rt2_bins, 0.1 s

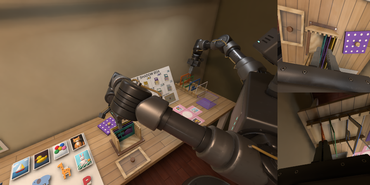R 517 -671 131, 11 28 -95, -93 38 0, 1. L 635 207 143, 0 0 -100, 93 -38 0, 18. Base. Camera 202 577 721, 50 -67 -55, -82 -57 -5

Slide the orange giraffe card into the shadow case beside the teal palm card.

0 128 129 144 126 127 128 254 126 125 141 125 123 128 213 128 128 128
